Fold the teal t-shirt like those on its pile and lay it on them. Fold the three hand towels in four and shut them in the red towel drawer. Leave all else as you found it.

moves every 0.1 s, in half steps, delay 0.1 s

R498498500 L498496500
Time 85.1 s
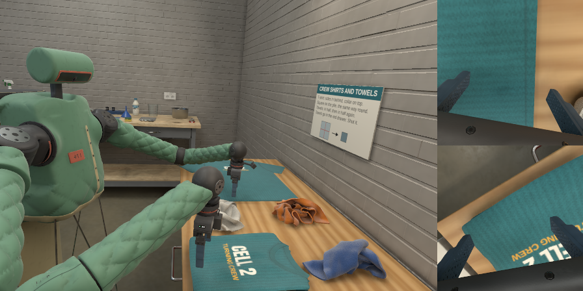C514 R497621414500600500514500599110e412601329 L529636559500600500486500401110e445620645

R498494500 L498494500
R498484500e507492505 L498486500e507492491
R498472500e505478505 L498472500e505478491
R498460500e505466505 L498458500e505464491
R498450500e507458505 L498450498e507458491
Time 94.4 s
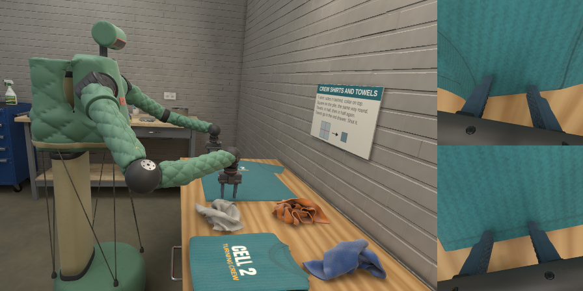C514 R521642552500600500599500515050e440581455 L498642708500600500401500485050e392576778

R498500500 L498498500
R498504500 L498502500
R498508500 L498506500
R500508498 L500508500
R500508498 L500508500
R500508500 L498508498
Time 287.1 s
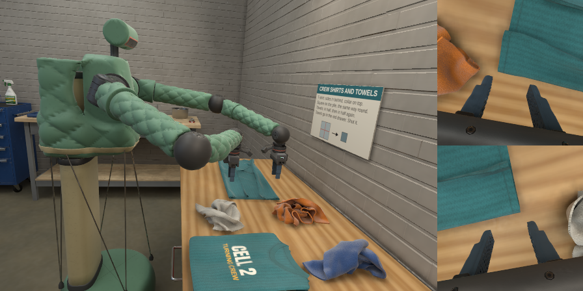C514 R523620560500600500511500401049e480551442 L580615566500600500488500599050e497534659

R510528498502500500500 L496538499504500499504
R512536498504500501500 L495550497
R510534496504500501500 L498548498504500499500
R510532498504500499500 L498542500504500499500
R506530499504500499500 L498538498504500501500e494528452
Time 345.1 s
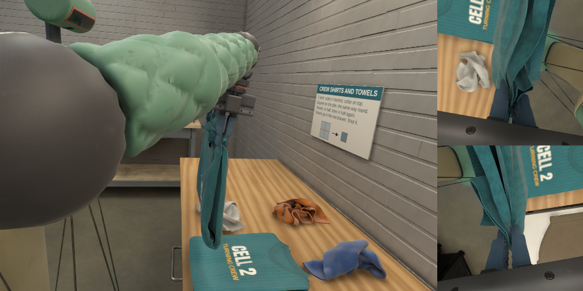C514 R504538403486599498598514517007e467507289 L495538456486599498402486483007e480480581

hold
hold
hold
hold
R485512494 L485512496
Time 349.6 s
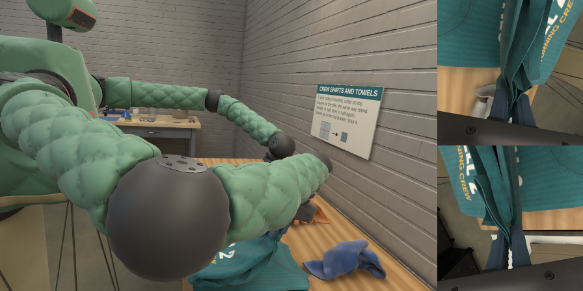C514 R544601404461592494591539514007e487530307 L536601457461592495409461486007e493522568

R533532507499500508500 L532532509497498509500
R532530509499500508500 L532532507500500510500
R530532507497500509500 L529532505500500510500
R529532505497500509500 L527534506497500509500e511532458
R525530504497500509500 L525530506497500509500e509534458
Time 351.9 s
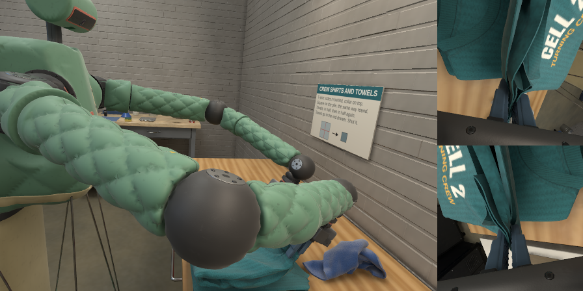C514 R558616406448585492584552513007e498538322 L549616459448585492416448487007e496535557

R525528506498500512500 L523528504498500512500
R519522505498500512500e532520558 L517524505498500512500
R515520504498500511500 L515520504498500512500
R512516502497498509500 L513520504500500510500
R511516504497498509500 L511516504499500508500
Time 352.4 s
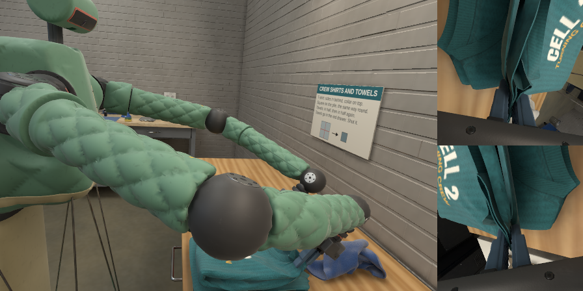C514 R564624407439579491578561512007e503542332 L555624460439578491422438488007e497543548

R511516504499500508500 L511516502499500506500
R511516504499500506500 L509516505499500506500
R508512501497500507500e522512549 L507514503499500508500
R507510503499500506500e522508549 L505510503499500508500
R505504503499500504500 L503504504
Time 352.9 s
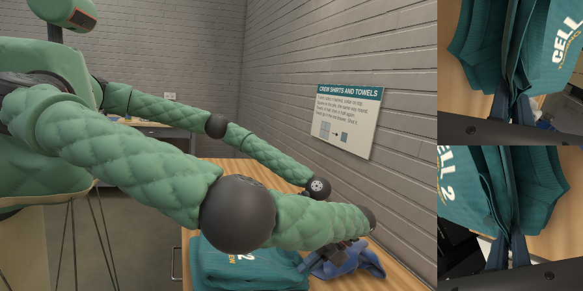C514 R567628407434574490573567511007e506545339 L558628460433574490427433489007e498548541

hold
hold
hold
hold
R498496500
hold
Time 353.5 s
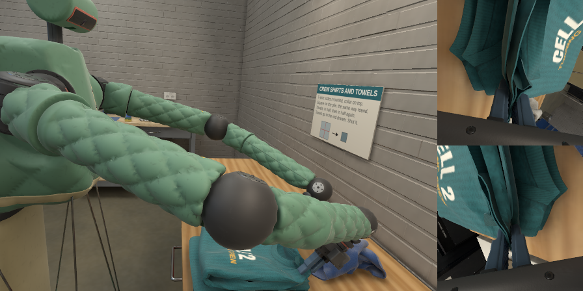C514 R567629407433573489572568511007e507545341 L559629460433573490427432489007e498549539

R496494499
hold
hold
hold
hold
R498496502500500500508e512504526 L498496502500500500508
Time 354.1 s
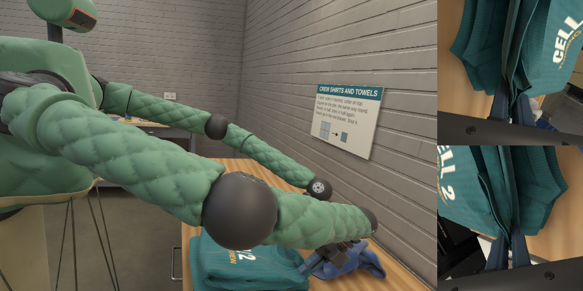C514 R567629407433573489572568511007e507545341 L559629460433573490428432489007e498549539

R500496502500500500523e515498530 L498496502500500500523
R502494502 L500494502
R502492502 L502494502
R500494502 L502494502
R504494501 L502494502
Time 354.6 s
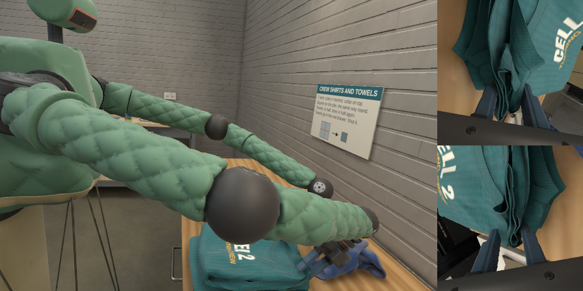C514 R568628407433573490572568511030e508543342 L560629461433573490428432489030e498549539

R509494505502500498500 L507494503500500498500
R513494506501500494500 L513496504499500494500e506502461
R519494505501500492500 L521496507501500494500
R525494504501500494500 L526494508501500494500
R529496503501500494500 L527496506501500492500
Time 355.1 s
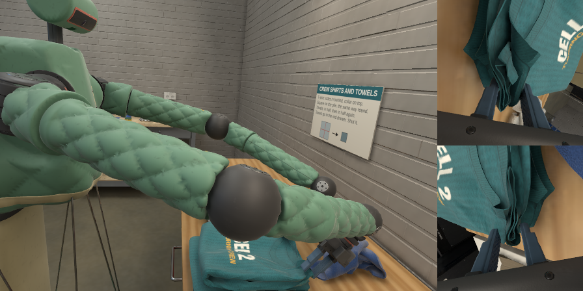C514 R572628408435576490575565512030e509542343 L564628461435575491426434489030e499548537

R529496505501500494500 L529496505501500492500
R530496507501500492500 L527496506501500492500
R528494508501500492500 L525494506501500492500
R523494504501500492500 L521494507501500494500
R519492505501500492500 L519492505501500494500
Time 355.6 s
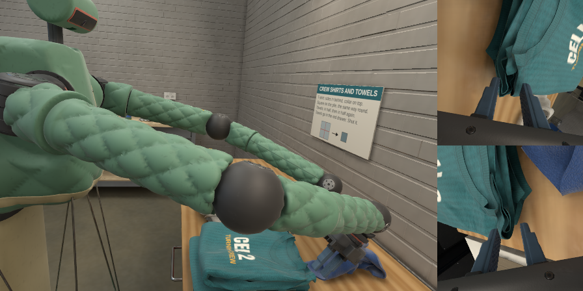C514 R581628409440579491579561512030e511542348 L572628462440579491422439488030e499547532

R515490504501500492500 L515490506502500489500
R515484504500500490500 L513484504502500488500
R513476504502500488500 L511478504502500488500e504488473
R511468504502500488500 L511472504502500488500
R511464502502500488500 L511464504502500488500
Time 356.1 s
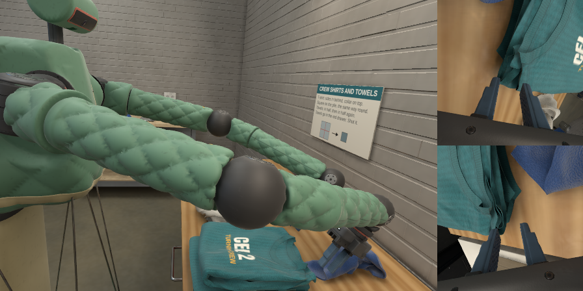C514 R585624410447585492584553513030e511540347 L577625463447584492416447487030e500543532

R509462503500500488500 L509462505502500488500
R507462503500500488500 L507460503502500488500
R505460503502500488500 L504460501500500488500
R502460502502500488500 L500462502502500488500
R498462500502500486500 L498462502502500486500e502478500
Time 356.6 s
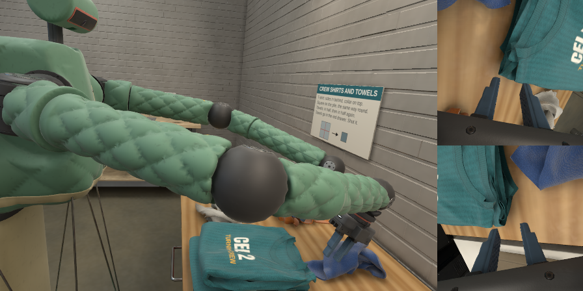C514 R588615410457590493589544514030e510534342 L579616463457590494411456487030e500535538

R496462503503500483500e499484492 L496462501501500484500e504478501
R494458501503500483500 L494460503501500484500e501476506
R492458501502500486500 L492458503502500486500
R492458501502500486500 L490458502502500486500
R490460500502500486500 L490460500502500486500
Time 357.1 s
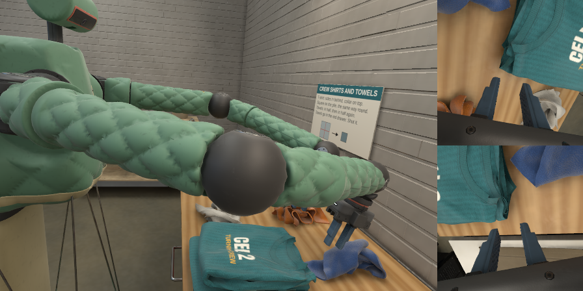C514 R587606410470595495594531514030e507527334 L578606464469595496406469486030e500525546

R488456500504500485500 L488458498502500486500
R484454499504500485500 L486454498502500486500
R484456499502500486500 L484456501502500486500
R486470500e500500498 L486470500e501486496
Re508506513
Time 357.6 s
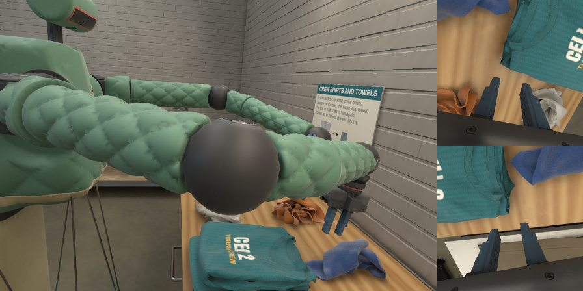C514 R584596409483598497597518515030e501522325 L575596463482598497403482486030e498517554

R498498502500500500500 L498498502500500500500
hold
R490500502 L490500502
R451506498500500498500 L452506493500500498500
R412514492501500496500 L412514484501500496500
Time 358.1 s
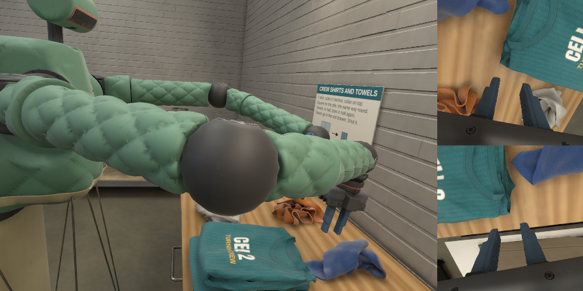C514 R583596409483598497597517515030e501521324 L574596463483598498403483486030e498514555

R389520489501500494500 L389520479501500494500e491508530
R391520491501500494500 L394520481501500494500e493508521
R395524492501500496500 L400524482499500496500e496510513
R406528493502500498500e468516463 L406528483499500496500e496514513
R414524494501500496500 L414524483499500496500e497512509
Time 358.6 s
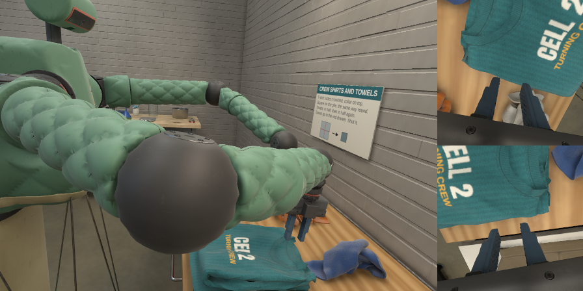C514 R556602407488599498598512515030e489524309 L548602457488599498402488485030e494513565

R414522494 L414524483501500496500e500514502
R414524494499502496500 L419524485501500496500e502514498
R420522495501500496500 L423522486501500496500e502516498
R428524495501500496500 L429524489499500496500e502518498
R436524494501500496500 L436526490499500496500e503514493
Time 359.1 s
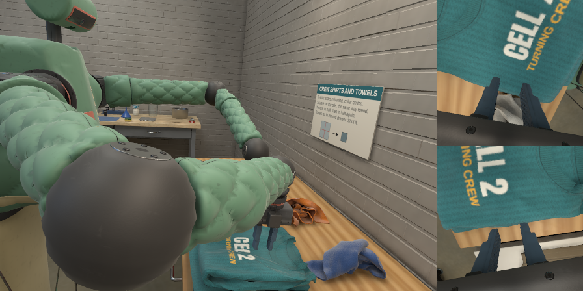C514 R535609405493600499599507515030e479525299 L527609453492600499401492485030e493514568

R445524497501500496500 L444524491501500496500e504514489
R451524496501500494500 L450524490501500496500e506516487
R457524497 L458524493501500494500
R464522500501500496500 L465522496
R471528499499500496500 L471528499499500496500
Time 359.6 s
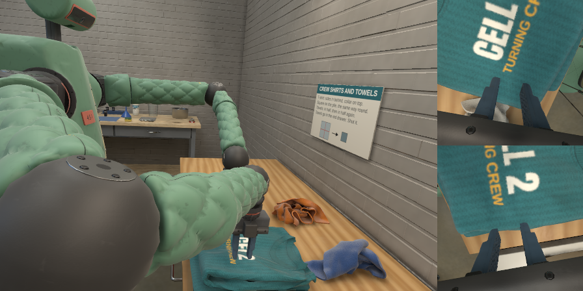C514 R522616403497600500599503515030e473527293 L515616450498600500401498485030e494515567

R482524499499500494500 L482524499501500494500
R486524500 L486524500
R488524500 L490524500
R490524502 L492524499
R490524502 L492524499
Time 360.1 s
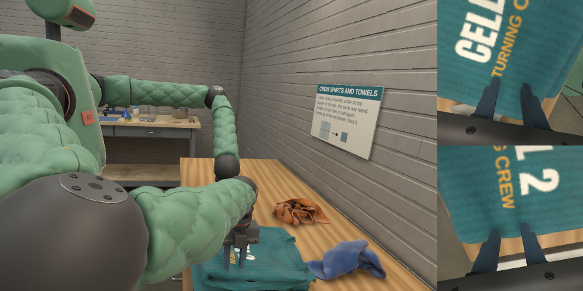C514 R518623403500600500599500515030e471530292 L511623450500600501401500485030e494519565

R492524501 L492526499
R494524501 L492526501e504522487
R494526501 L494526501e504520487
R496524501 L496522503e503518491
R498512500 L498512502
